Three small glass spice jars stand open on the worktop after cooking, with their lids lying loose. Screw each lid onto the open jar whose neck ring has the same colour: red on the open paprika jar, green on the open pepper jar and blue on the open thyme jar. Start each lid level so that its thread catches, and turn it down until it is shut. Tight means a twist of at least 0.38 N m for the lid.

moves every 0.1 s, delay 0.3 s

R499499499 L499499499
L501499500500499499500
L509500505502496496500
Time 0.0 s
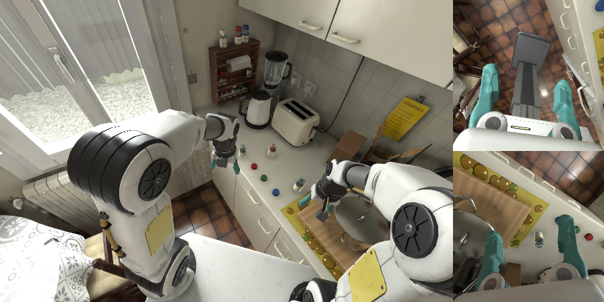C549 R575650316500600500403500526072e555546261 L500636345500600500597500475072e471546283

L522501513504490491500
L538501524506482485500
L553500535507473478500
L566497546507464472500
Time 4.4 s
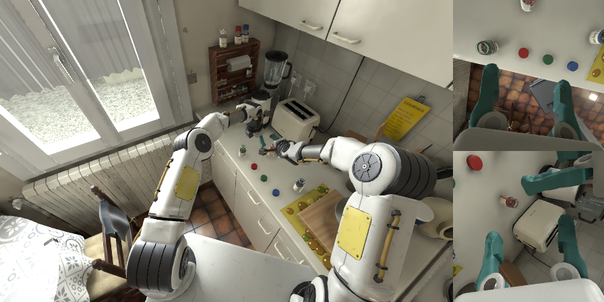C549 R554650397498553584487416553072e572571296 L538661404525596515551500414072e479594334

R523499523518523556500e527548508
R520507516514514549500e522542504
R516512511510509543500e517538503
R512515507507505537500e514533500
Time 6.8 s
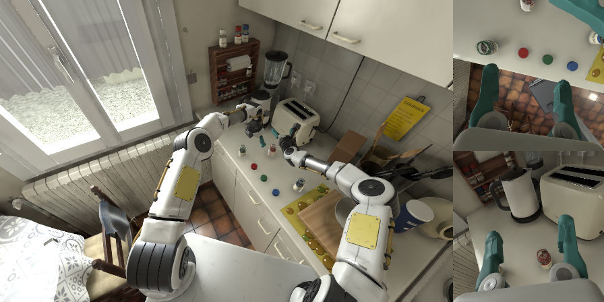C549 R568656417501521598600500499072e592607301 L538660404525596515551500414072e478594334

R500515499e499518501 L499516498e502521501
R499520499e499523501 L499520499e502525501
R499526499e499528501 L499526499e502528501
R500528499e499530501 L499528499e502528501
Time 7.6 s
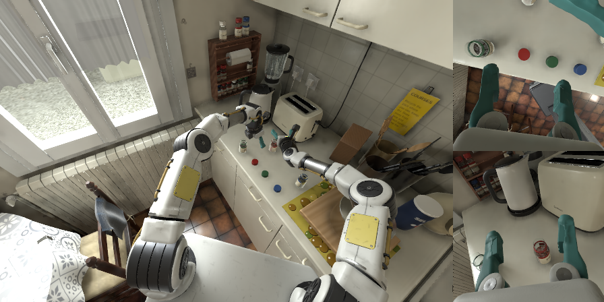C549 R568659417501521598600500499072e592609301 L538663404525596515551500414072e478596334

R500523499e499526501 L499524498e502528501
R500523499e499526501 L500524499e502528501
R500521499e499524501 L499521499e502526501
R499520499e499524501 L499520499e502525500
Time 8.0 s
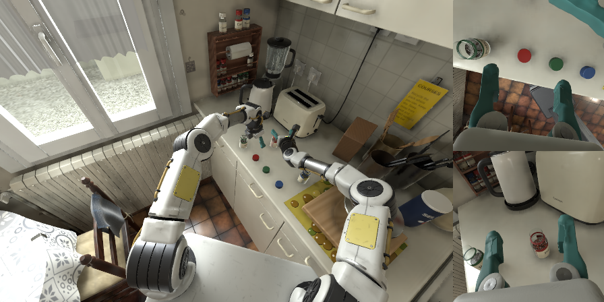C549 R568658417501521598600500499072e592608301 L538662404525596515551500414072e478594334

R499522498e499525501 L499522498e502526500
R499522499e499525501 L500522498e502526500
R500521499e498524501 L499522498e502525500
R499522499e499525501 L499522498e502526500
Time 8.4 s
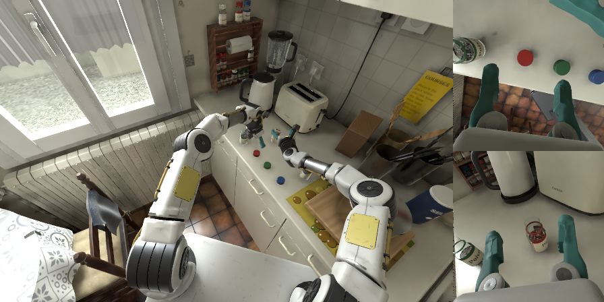C549 R568658417501521598600500499072e592609301 L538662404525596515551500414072e478596334

R500520499e499523501 L499520499e502526500
R500515499e499519500 L499515499e501524500
R499509499 L499509498
L499504498
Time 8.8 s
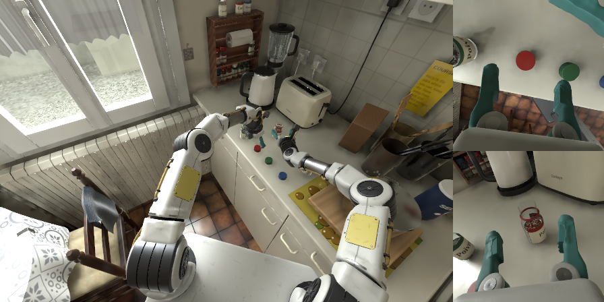C549 R568658417501521598600500499072e592609301 L538662404525596515551500414072e478595334

hold
hold
hold
R500505507500500500484 L501508501500500500482
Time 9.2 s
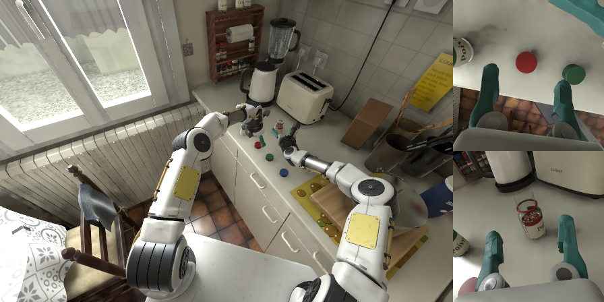C549 R568656417501521598600500499072e592608301 L538660404525596515551500414072e478595334

R500510516 L502517503
R500514522 L503523504
R500514524 L504523504
R499512524 L504520503
R499508524501500500500 L503515501
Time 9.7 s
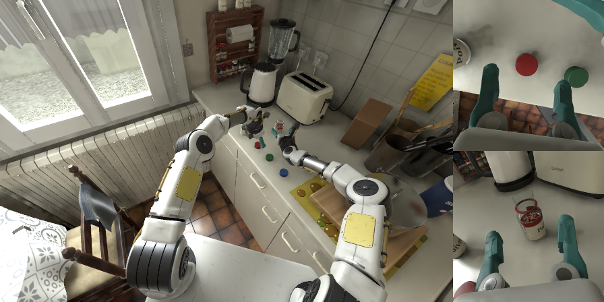C549 R568659422501521598600500499072e587613305 L538665405525596515551500414072e480600335

R499504521 L501508500
R500503514500500500500
R500501506
hold
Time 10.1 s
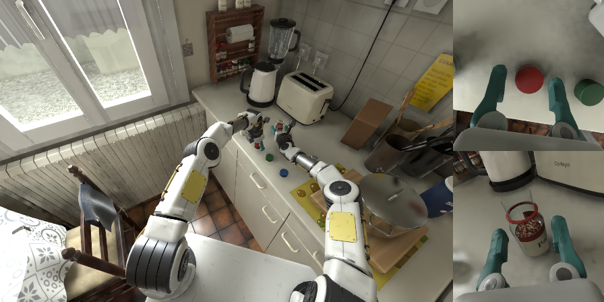C549 R568664432500521598600500500056e576624309 L540673407525596515551500414054e484606335

hold
R499499498500500500460 L500499498500500500460
R499499498500500500460 L499499498500500500460
R499498497500500500460 L499499498500500500460
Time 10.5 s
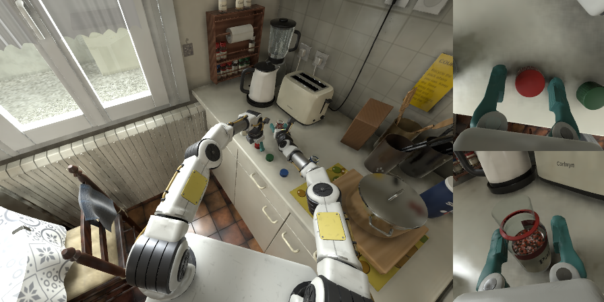C549 R569665435500521598600500500056e572627310 L540673407525596515551500414054e484606335

hold
R499498497500500500460 L500499498500500500460
R499498498500500500490 L500499498500500500466
R499498498500500500490 L499499498
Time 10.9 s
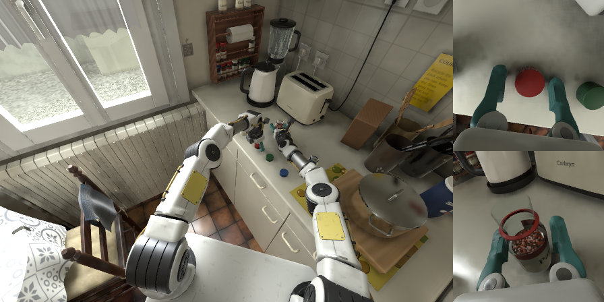C549 R569665435500521598600500500039e572627310 L540673407525596515551500414040e484606335

R499498498500500500490
hold
hold
hold
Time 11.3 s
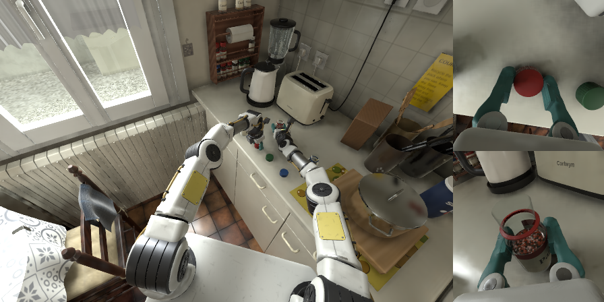C549 R569665435500521598600500500038e571627310 L540673407525596515551500414034e484606335

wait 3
R500497496 L499498496
hold
hold
R499498497
hold
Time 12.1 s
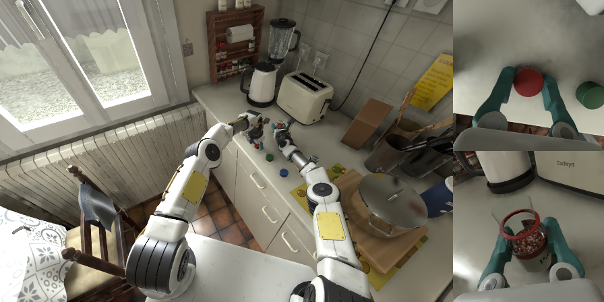C549 R569665435500521598600500500038e572626310 L540673406525596515551500414034e483605335

hold
R499484497 L495486496
R499470494 L491471493
R499469481 L487455491
R499479465 L487449489
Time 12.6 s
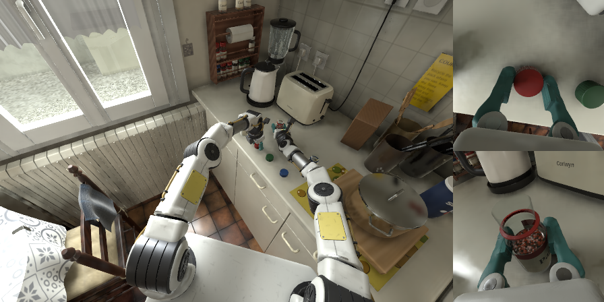C549 R568663435500521598600500500038e573625310 L540672406525596515551500414034e482604335

R500490452500500500500 L490448487500501500500
R499496447e535470475 L495451483500503500500
R496500446 L508461476499506500500
R491501448500499500500 L520472468499509500500
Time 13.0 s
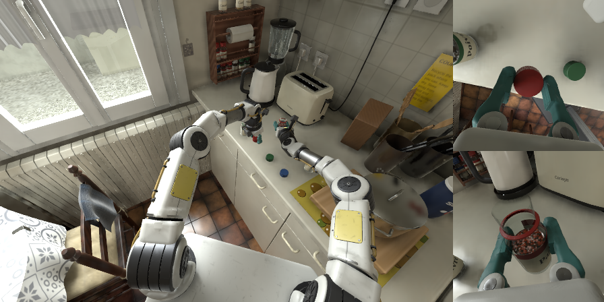C549 R569654423501521598600500499038e588609304 L535653403525596515551500414034e475589333

R484502449500498500500 L530479461499511500500
R478503451 L534483458500512500500
R474504454501498500500 L534485459500512500500
R474504457501497500500 L531489463500511500500
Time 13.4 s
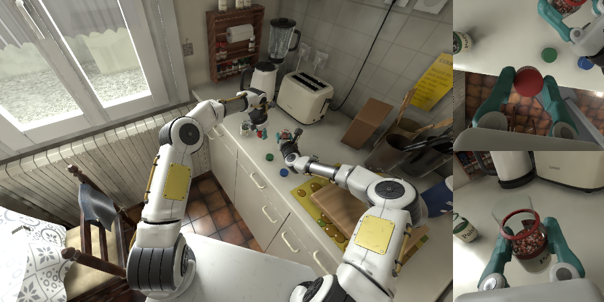C549 R566655402500521598600500500038e598600295 L542640391526596512542500409034e473580329

R478503464e504495494 L521499475500507500500
R484501474500498500500e501495497 L510510487500503499500
R489500486 L502511496499501499500
R494499495
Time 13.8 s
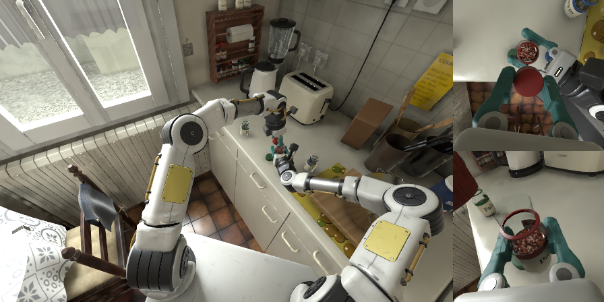C549 R557657385497521598600500503038e601597291 L554637378527596509528501404034e477576326

hold
hold
hold
hold
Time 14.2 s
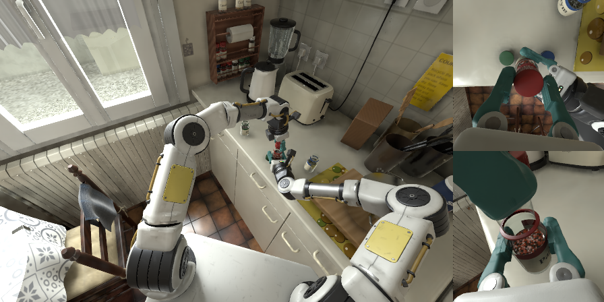C549 R554657382496521598600500504038e602597290 L555640377528596508527499404034e477577326

hold
R499500501 L498499500
hold
L499499500
hold
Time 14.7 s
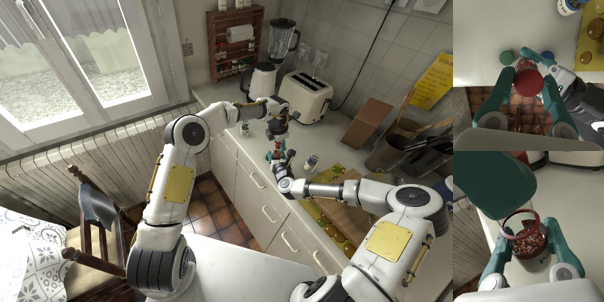C549 R554657382496521598600500504038e601597290 L555640377528596508527500404034e477577327

hold
hold
L498502498
L498505497
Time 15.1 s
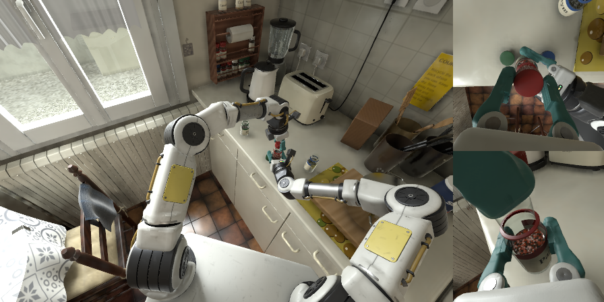C549 R554657382496521598600500504038e601597290 L555640377528596508528500404034e477577327

L498506498
L499505499
L499504499
L499503499
L499502499
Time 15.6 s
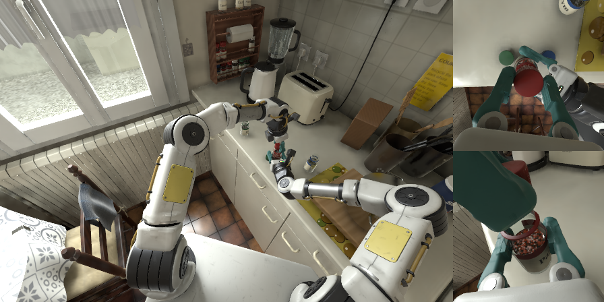C549 R554657382496521598600500504038e601597290 L554642377528596508528500404034e477577327

hold
hold
hold
L499501499
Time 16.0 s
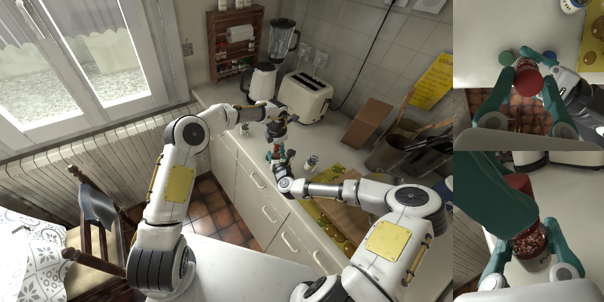C549 R554657382496521598600500504038e601597290 L554643377528596508528500404034e477578327

L499503499
L499505499
L499505498500500500514
L499503498
L499501499
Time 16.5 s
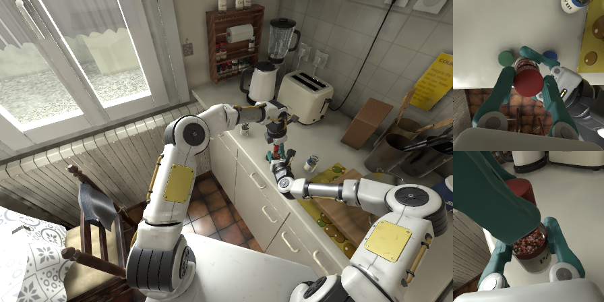C549 R554657382496521598600500504038e601597290 L554645377528596508528500404034e477578327

hold
L499499499500501501500
L499498499499502505500
L498498498498504511500
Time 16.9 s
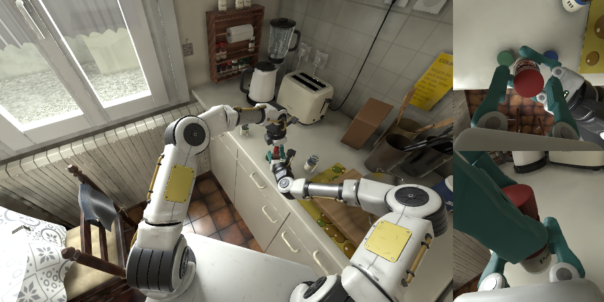C549 R554657382496521598600500504038e601597290 L554646377528596508528499404048e477579328

L499498499497505514500
L499498499497506515500
L499498499497505514500
L498498498498505512500
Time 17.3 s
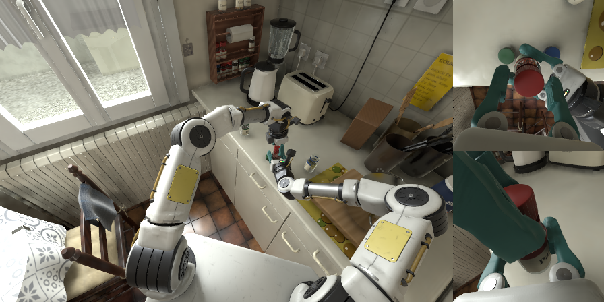C549 R554657382496521598600500504038e602597290 L554645377519598505524500403048e481580328

L498499498499503508500
hold
hold
L499499499500500500460
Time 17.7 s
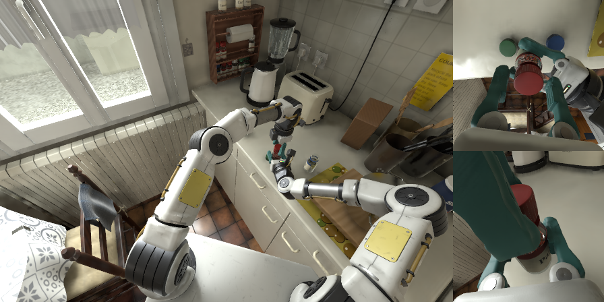C549 R554657382496521598600500504038e601597290 L554645377501600500516500401048e492587327

L499499499500500500460
L499499499500500500460
hold
hold
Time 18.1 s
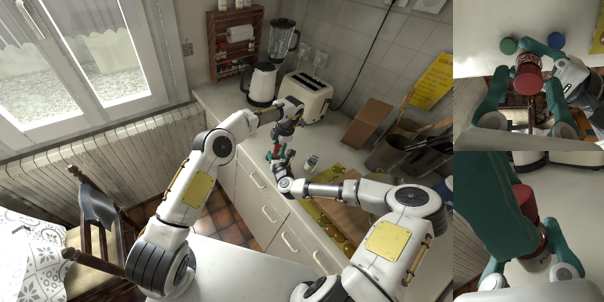C549 R554657382496521598600500504038e601597290 L554645377500600500516500401048e493587327

L498499499500500499466
hold
L499500499
R499499500500500501500 L499501499500502500500
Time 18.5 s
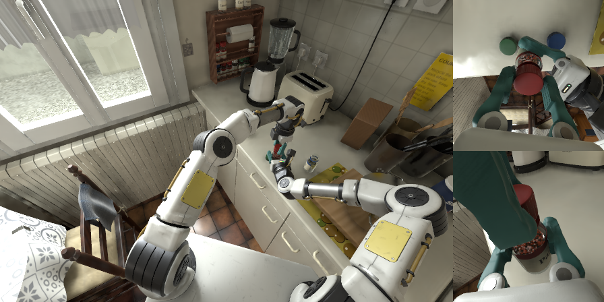C549 R554657382496521598600500504038e601597290 L554645377500600500516500401034e493587327

L499501499500513500500
R499498499 L499500498500528500500
L499500498500543500500
L499500498500554500500
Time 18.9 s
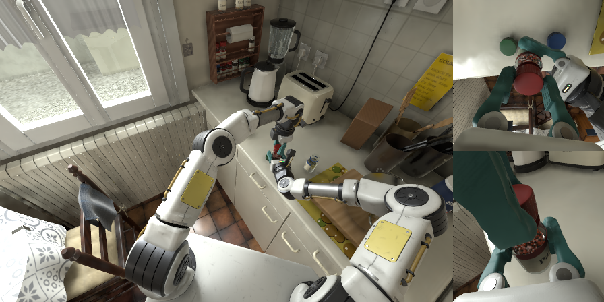C549 R554657382496521598600500504038e601597290 L554645377500600500510500401034e492588327

L498500499500559500500
L498500499500561499500
L498500499500561499500
L499500498501561500500
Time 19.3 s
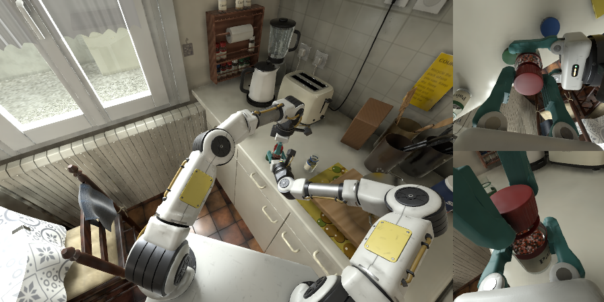C549 R554657382496521598600500504038e601597290 L554645377499600500446499416034e492589328

L499500498501561500500
L499500499500561500500
L499500499500560500500
L499500499500560499500
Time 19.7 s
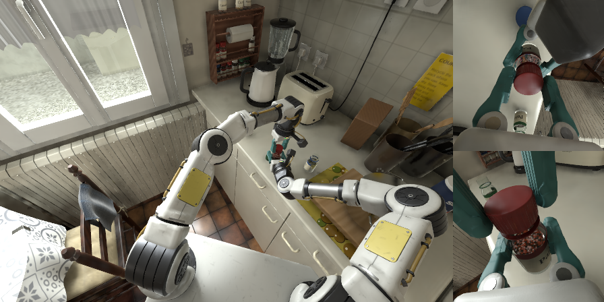C549 R554657382496521598600500504038e601597290 L554645377500600500401500485034e491590329

L498500499500560499500
L498499499500561500500
L498499499500561500500
L499499499500560500500
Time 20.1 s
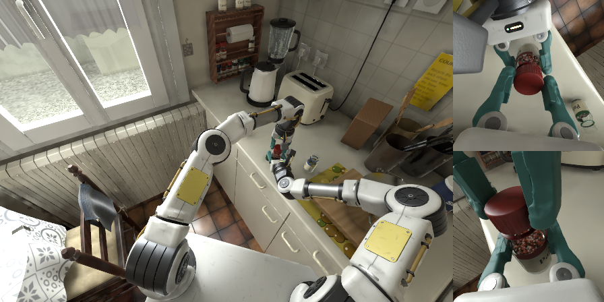C549 R554657382496521598600500504038e601597290 L554646377500600500416500554034e490592330

L499499499500560500500
L499499499500561499500
L498499498500560499500
L498499498500561500500
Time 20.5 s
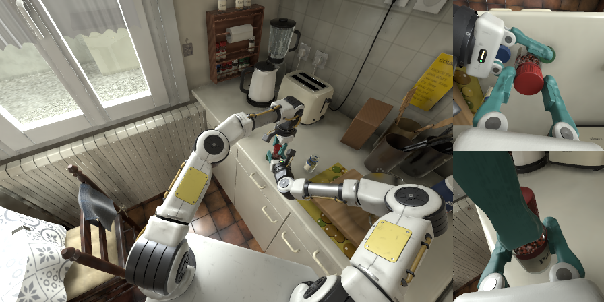C549 R554657382496521598600500504038e601597290 L554646377500600500484500599034e490593330

L499499499501560500500
L499499499500560500500
L499499499500560500500
L499499499500560499500
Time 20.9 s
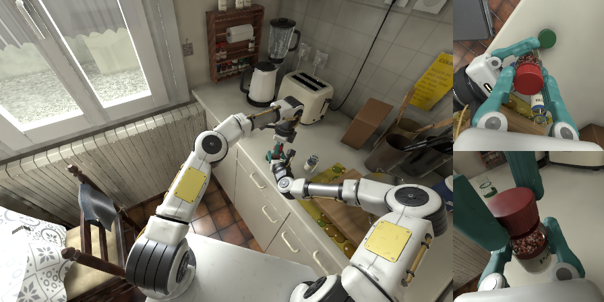C549 R554657382496521598600500504038e601597290 L554646377500600500562500578034e489595331

L498498499500557499500
L498498498500550500500
L498499498501532500500
L499499498500514500500
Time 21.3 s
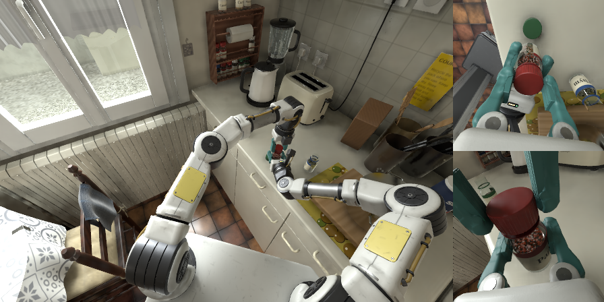C549 R554657382498521598600500502037e601597290 L554646377500600500600500509035e489596332

L498499499500504500500
hold
hold
L499498498500502500520
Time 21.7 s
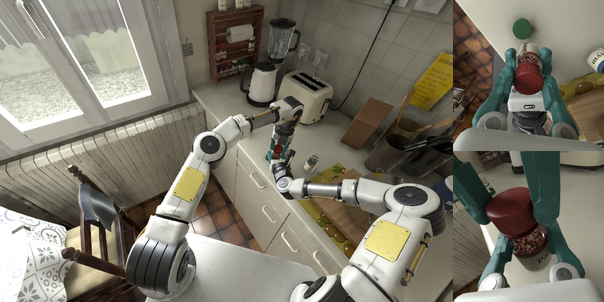C549 R554657382498521598600500502037e601597291 L554646377500600500596500473034e489597332

hold
hold
L498499499
hold
hold
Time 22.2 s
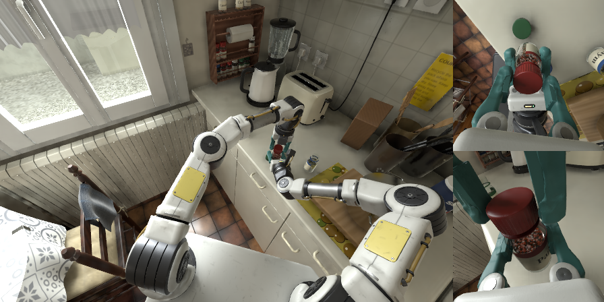C549 R554657382496521598600500504037e601597290 L554646377500600500596500472054e489597332

R499496494 L499494498500494500500
R500492483 L499483498500484500500
R503490488 L498472499500469500500
R506492508 L496465500500455500500
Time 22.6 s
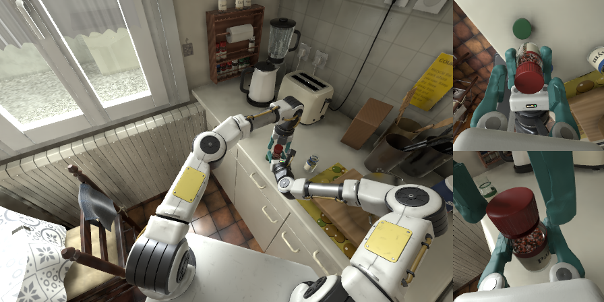C549 R554657381496521598600500504037e602597290 L554645377500600500597500474054e488597332

R509496531500501500500 L490466504500446500500
R509498543 L481472509500444500500
R510499548500501500500 L471479513500443500500
R510498548500501499500 L464486516500444500500
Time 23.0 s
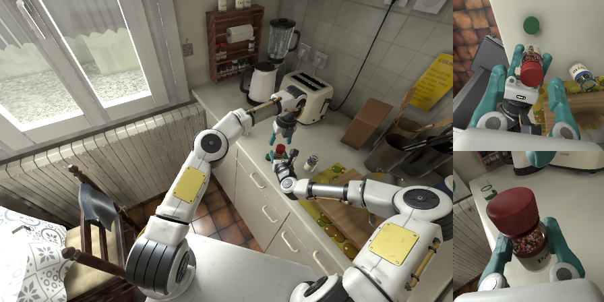C549 R556654382496521598600500504037e603595288 L553634377500600500598500519054e490593331

R510498548 L465490512500443500500
R511498549500502500500 L473493504500443500500e480487500
R511498549 L488495491500443500500
R511499548 L502496480500443500500
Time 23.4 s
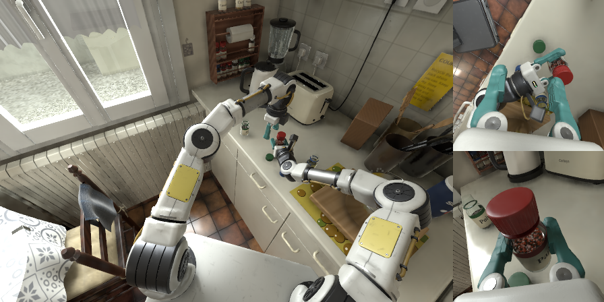C549 R561654404498521598600500502037e597601296 L540627383500600500548500588054e482587330

R511499546500501500500 L511498475499443500500
R510499543 L512499477499443500500
R508501535 L508499483500443500500
R505505523501501500500 L503499491500443500500
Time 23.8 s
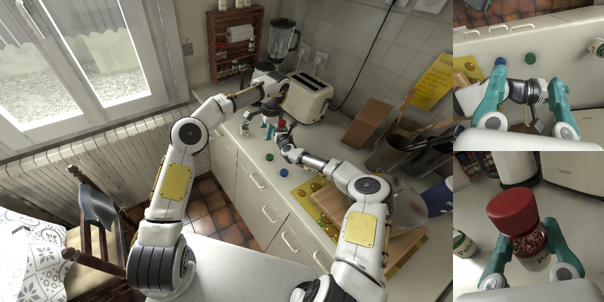C549 R566655424499521598600500501037e587609305 L539626378500600500471500596054e477581329

R502511511 L500499496500443500500
R501515504 L499499499500442500500
R500517500 L499499499500449500500
R500517499 L499499499500460500500
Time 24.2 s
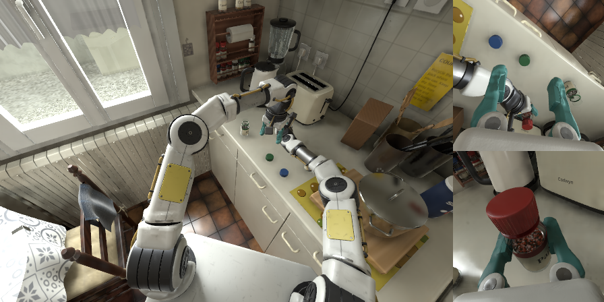C549 R568657435500521598600500500037e576620310 L542626373500600500412500547054e478577326

R499513498500500500519 L500499499500474500500
R499506497 L499499499500487500500
R499500497
hold
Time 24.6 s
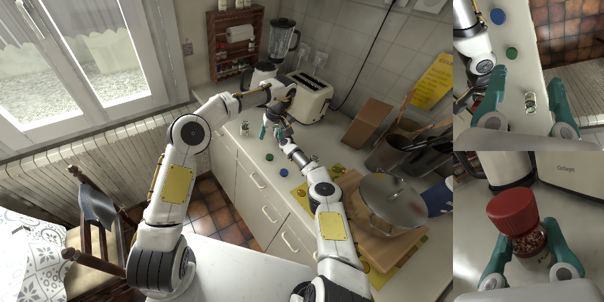C549 R569664436500521598600500500037e571627310 L542626374500600500400500491054e479576325

hold
hold
hold
hold
